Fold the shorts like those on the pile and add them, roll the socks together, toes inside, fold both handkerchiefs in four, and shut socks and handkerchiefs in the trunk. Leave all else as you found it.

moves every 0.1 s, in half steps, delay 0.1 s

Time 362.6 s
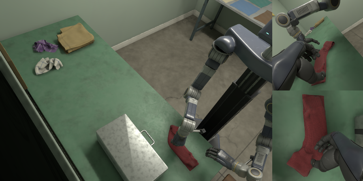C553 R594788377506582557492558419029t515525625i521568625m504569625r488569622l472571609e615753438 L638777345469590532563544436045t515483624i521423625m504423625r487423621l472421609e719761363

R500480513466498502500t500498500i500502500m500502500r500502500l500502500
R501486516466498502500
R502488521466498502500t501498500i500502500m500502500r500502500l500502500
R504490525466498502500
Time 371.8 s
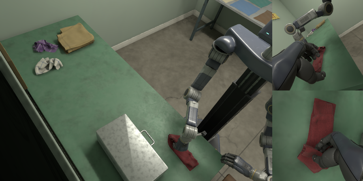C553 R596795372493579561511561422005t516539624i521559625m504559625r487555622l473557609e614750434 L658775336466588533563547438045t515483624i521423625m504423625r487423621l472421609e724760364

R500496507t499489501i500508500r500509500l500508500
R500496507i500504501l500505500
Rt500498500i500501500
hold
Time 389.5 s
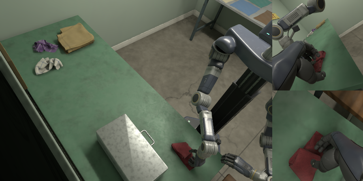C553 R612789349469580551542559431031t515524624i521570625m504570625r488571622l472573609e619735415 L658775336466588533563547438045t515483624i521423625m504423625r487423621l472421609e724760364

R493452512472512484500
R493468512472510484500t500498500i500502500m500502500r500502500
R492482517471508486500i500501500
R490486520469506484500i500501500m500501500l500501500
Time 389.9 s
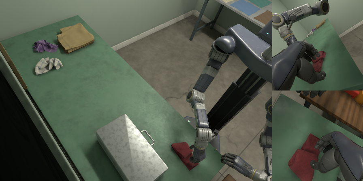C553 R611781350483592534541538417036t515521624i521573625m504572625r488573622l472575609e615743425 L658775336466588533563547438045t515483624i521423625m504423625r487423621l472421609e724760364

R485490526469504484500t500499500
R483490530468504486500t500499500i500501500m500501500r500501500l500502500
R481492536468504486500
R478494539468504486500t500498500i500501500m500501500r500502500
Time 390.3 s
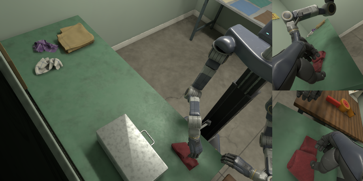C553 R608779355494599511541512409038t515520624i521574625m504573625r488574622l472576609e616753438 L658775336466588533563547438045t515483624i521423625m504423625r487423621l472421609e724760364

R477496540471504486500r500501500
R475498544471504486500i500501500m500502500r500501500l500501500
R471498548468504486500
R471498548470504487500
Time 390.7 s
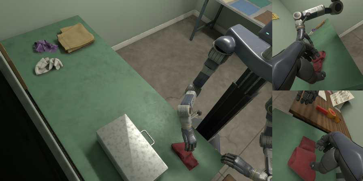C553 R603778363505599487538486408041t515519624i521575626m504575625r488575622l472577610e621760451 L658775336466588533563547438045t515483624i521423625m504423625r487423621l472421609e724760364

R482500531483502492500
hold
R502500501500500500500
hold
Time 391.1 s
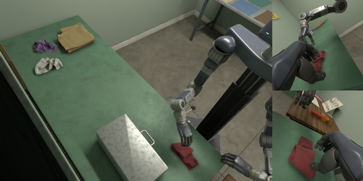C553 R600778368510597476536474410042t515519624i521575626m504576625r488575622l472578610e626763458 L658775336466588533563547438045t515483624i521423625m504423625r487423621l472421609e724760364

Rt501500500i500501500
Rt515505501i500510500m500504501r500501500
Rt541526493i502532495m500517503r499512501l499504499
Rt551548477i504554483m500551495r498529499l495517496
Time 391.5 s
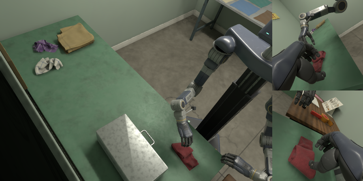C553 R600778367509597476536474410044t524521625i521581626m504578626r488576622l472578609e626763458 L658775336466588533563547438045t515483624i521423625m504423625r487423621l472421609e724760364

Rt536563461i504551476m501567479r496556485l491529490
Rt501563455i503535477m501553476r496551480l490536480
Rt485541470i502515487r497535479l493527480
Rt484518489i501506494m500509491r499514488
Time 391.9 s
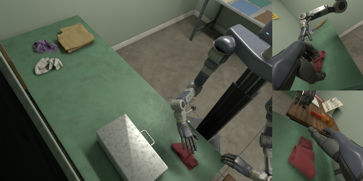C553 R600778367510597476536474410035t569595579i526641601m504648607r483636607l462613595e626763458 L658775336466588533563547438045t515483624i521423625m504423625r487423621l472421609e724760364

Rt492504499i501502497l499506494
R499502504498500499500i500501498r500501498
R496524512494496495500
R490546520488494493500
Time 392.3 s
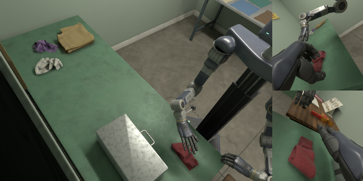C553 R600779368510596475536473411030t556604574i527643597m504653602r483643600l460623585e626763458 L658775336466588533563547438045t515483624i521423625m504423625r487423621l472421609e724760364

R489556524485492494500r500499500
R489556524485490494500r500504495
R490558523486490492500
R489558522486492492500
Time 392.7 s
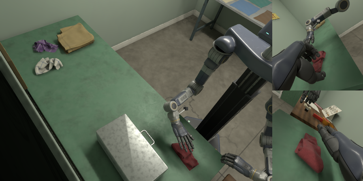C553 R598791372517592466540462417030t556604574i527644596m504654602r483641603l460623585e629765462 L658775336466588533563547438045t515483624i521423625m504423625r487423621l472421609e724760364

R489558522485492494500
R488556523485492494500
R490556523485492494500
R489552522486492495500r500499500
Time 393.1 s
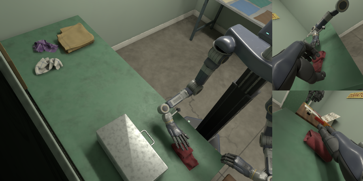C553 R595803376525587457542450424030t556604574i527644596m504654602r483642601l460623585e628765463 L658775336466588533563547438045t515483624i521423625m504423625r487423621l472421609e724760364

R495532514492494497500r499503496
R498510506
R500500503500500500500
R502498501
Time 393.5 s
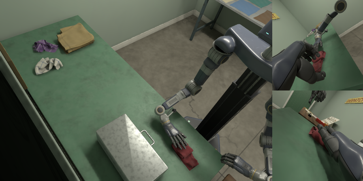C553 R594809378528584453543445428030t556604574i527644596m504654602r483642601l460623585e625764461 L658775336466588533563547438045t515483624i521423625m504423625r487423621l472421609e724760364

Rr500503496
R502504501
R502508501r500499500
R503510500r500503496
R501510498
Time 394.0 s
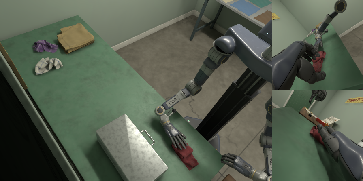C553 R595810378529584454543446428030t556604574i527644596m504654602r483640603l460623585e625764461 L658775336466588533563547438045t515483624i521423625m504423625r487423621l472421609e724760364

R503510500
R503510500
R503510500
R502510501
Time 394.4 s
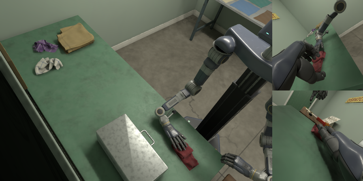C553 R595813377528584454543446428030t556604574i527644596m504654602r483642601l460623585e625763461 L658775336466588533563547438045t515483624i521423625m504423625r487423621l472421609e724760364

R502510501
R501510498
hold
hold
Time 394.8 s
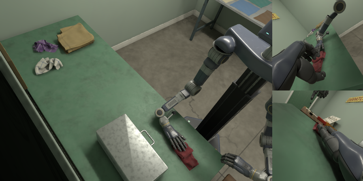C553 R595815377529584454543445428030t556604574i527644596m504654602r483642601l460623585e624763460 L658775336466588533563547438045t515483624i521423625m504423625r487423621l472421609e724760364

Rr500500499
Rr499504494
Rr499505493
Rr499505491
Rr500501497
Rr500500499
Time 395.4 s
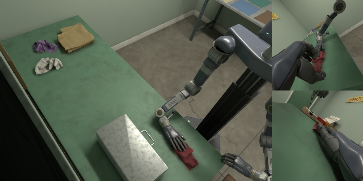C553 R595815377528584454543445428030t556604574i527644596m504654602r482645598l460623585e624763460 L658775336466588533563547438045t515483624i521423625m504423625r487423621l472421609e724760364

Rr500500501
R500500503r500500501
R503500500
R506500492
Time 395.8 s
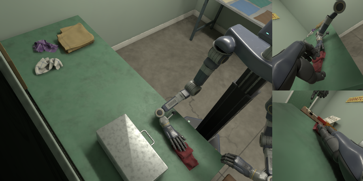C553 R595815377528584454543446428030t556604574i527644596m504654602r482645597l460623585e624763460 L658775336466588533563547438045t515483624i521423625m504423625r487423621l472421609e724760364

R511498486
R513498482
R513498482
R513500482
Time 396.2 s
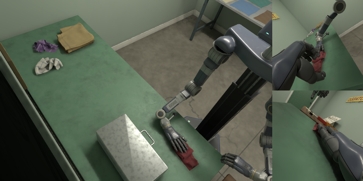C553 R597815374528584454543446428030t556604574i527644596m504654602r482645597l460623585e624763459 L658775336466588533563547438045t515483624i521423625m504423625r487423621l472421609e724760364

R513500482
R513500482
R513498482
R512498484
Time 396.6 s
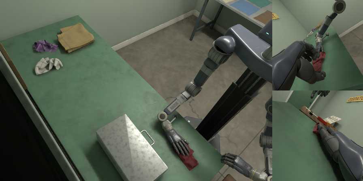C553 R600816369528584454543446428030t556604574i527644596m504654602r482645597l460623585e624763458 L658775336466588533563547438045t515483624i521423625m504423625r487423621l472421609e724760364

R512498484
R513500482
R513500482
R513498482
